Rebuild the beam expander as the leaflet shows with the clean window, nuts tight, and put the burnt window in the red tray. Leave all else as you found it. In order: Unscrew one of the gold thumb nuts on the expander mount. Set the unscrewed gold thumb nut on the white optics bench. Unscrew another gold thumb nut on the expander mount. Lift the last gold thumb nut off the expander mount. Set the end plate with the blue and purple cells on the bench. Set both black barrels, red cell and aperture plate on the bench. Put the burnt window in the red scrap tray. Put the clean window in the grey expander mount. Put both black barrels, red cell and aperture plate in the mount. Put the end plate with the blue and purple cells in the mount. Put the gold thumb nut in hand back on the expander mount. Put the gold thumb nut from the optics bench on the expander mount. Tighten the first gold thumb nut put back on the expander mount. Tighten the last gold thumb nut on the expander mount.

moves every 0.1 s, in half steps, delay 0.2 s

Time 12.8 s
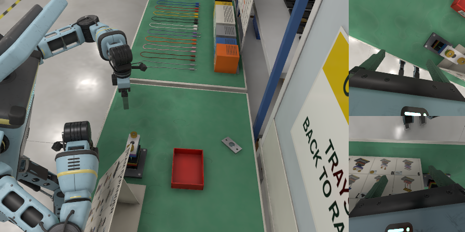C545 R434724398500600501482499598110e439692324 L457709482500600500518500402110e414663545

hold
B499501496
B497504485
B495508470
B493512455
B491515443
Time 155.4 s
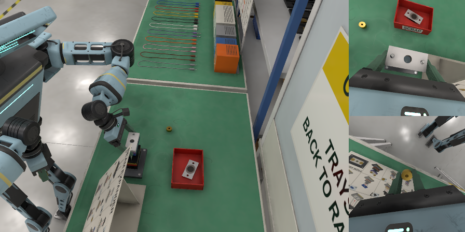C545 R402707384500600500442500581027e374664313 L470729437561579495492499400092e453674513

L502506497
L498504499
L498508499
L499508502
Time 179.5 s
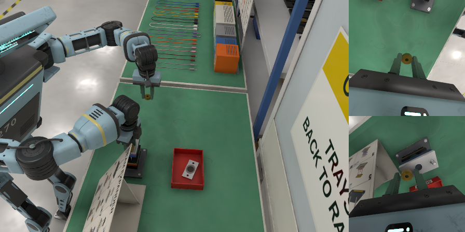C545 R466725429500600500510500599037e412670374 L480712490500600500400500510027e437671552

R500500500500410500500
R500500500499436502500
R500500500500466500500
R500500500500488500500
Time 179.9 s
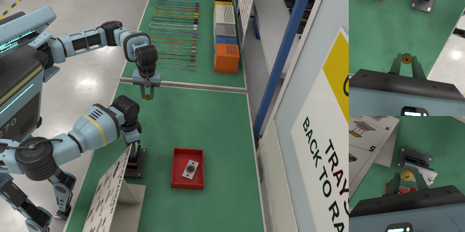C545 R466725429500600500446500584037e412670373 L480712490500600500400500510027e437671552

hold
hold
R500500500500524500483
R500500500500552500500
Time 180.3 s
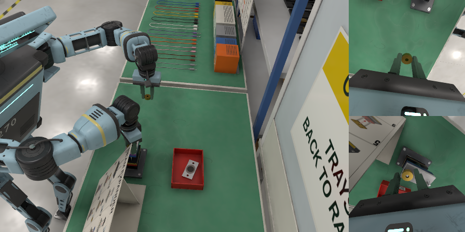C545 R466725429500600500442500581037e412670373 L480712490500600500400500510027e437671552

R500500500500580500500
R501500498501602498500
R501500498501612498500
R501500498500614500500
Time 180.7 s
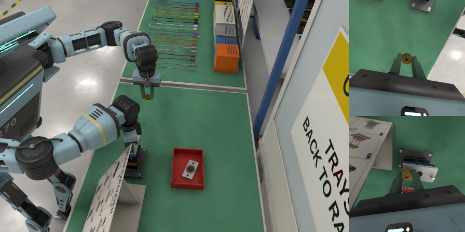C545 R466725429500600500493500600025e412671373 L480712490500600500400500510027e437671552

R501500498500614500500
R501500498501614498500
R501500498501614498500
R501500498501614498500
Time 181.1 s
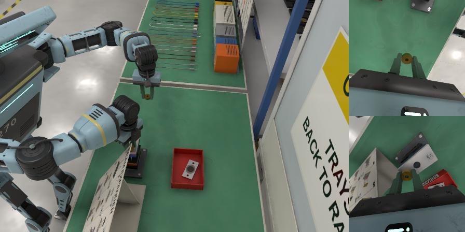C545 R466725429500600500570500571025e412671373 L480712490500600500400500510027e437671552

R501500498501614498500
R501500498501614498500
R501500498501614498500
R501500498499614497500
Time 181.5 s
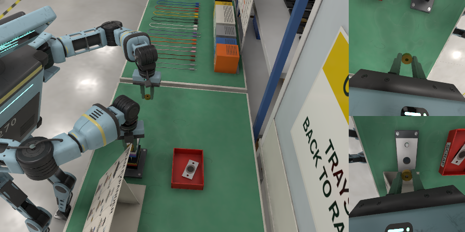C545 R466725429500600500600500494025e412671374 L480712490500600500400500510027e437671552

R501500498499614497500
R503500499499614497500
R503500499499614497500
R503500499499614497500
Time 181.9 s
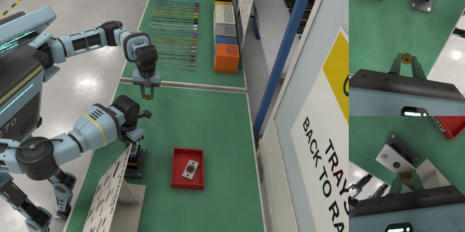C545 R466725429499600500562500422025e412671374 L480712490500600500400500510027e437671552

R501500498499614497500
R501500498499610497500
R501500498501590498500
R501500498501560498512
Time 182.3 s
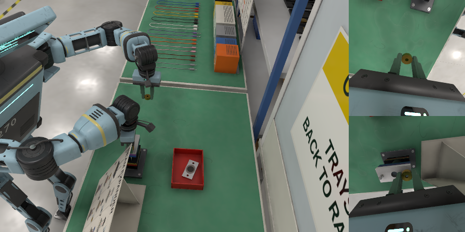C545 R466725429499600500483500401025e412671374 L480712490500600500400500510027e437671552

R501500498500512500500
R500500500500464500500
R501500503500422500500
R500500500500398500500
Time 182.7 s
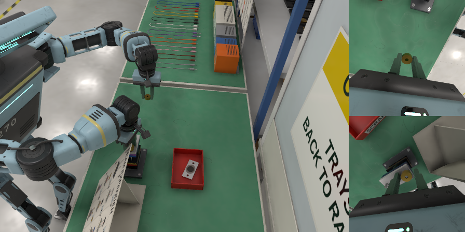C545 R466725429500600500471500404037e412671374 L480712490500600500400500510027e437671552

R500500500499388502500
R500500500497386501500
R499500502500386500500
R500500500500386500500
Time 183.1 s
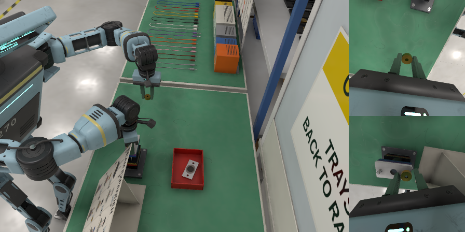C545 R466725429500600499548500412037e412671374 L480712490500600500400500510027e437671552

R500500500500388500500
R500500500499386502500 L500500500
R500498500499386502500
R500500500500386500500
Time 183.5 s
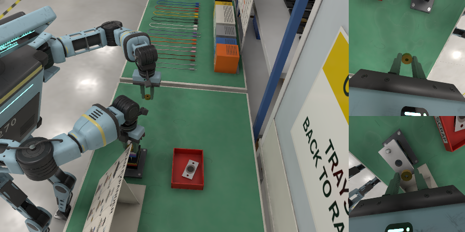C545 R466725429500600500597500477037e412671374 L480712490500600500400500510027e437671552

R500500500500386500500
R500500500499386502500
R500500500499386502500
R500500500499386502500
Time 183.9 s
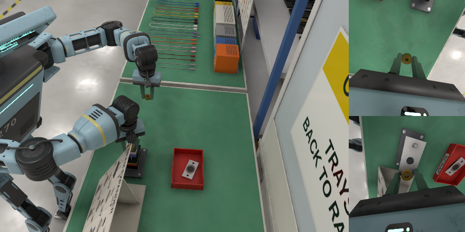C545 R466725429500600500581500558037e412671373 L480712490500600500400500510027e437671552

R500500500500388500500
R500500500500386500500
R500500500500386500500
R500500500497390501500
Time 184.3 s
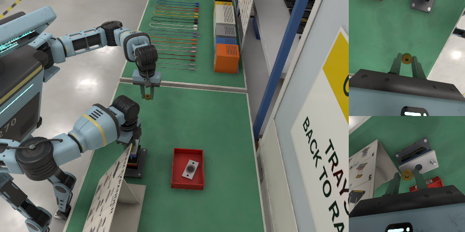C545 R466725429500600500510499599037e412671373 L480712490500600500400500510027e437671552

R500500500497410501500
R500500500500434500500
R500500500500464500500
hold
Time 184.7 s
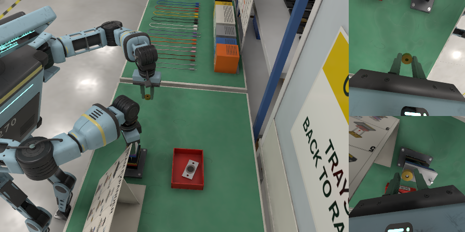C545 R466725429500600500446500584037e412670373 L480713490500600500400500510027e437671552

hold
hold
R500500500500518500478
R500500500500540500500
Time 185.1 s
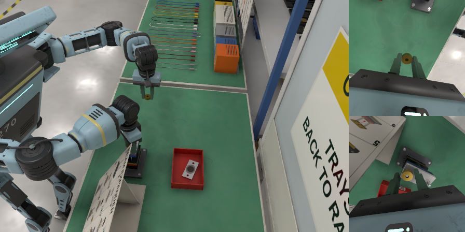C545 R466725429500600500442500582037e412670373 L480712490500600500400500510027e437671552

R500500500500562500500
R501500498501578498500
R501500498501586498500
R501500498501588498500
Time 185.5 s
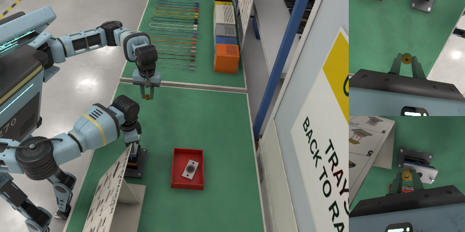C545 R466725429500600500481500598025e412670373 L480712490500600500400500510027e437671552

R501500498500588500500
R501500498501586498500
R501500498501588498500
R501500498501588498500
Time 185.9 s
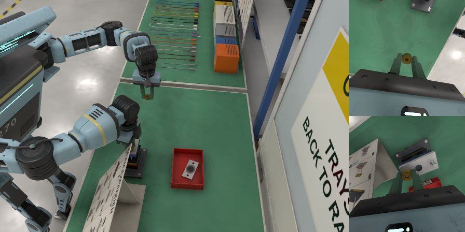C545 R466725429500600500544500590025e412671374 L480712490500600500400500510027e437671552

R501500498501586498500
R501500498501586498500
R501500498501588498500
R501500498501588498500
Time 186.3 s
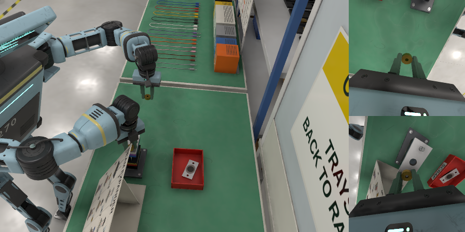C545 R466725429500600499589500545025e412671374 L480712490500600500400500510027e437671552

R501500498501588498500
R501500498501588498500
R501500498501588498500
R501500498499588497500
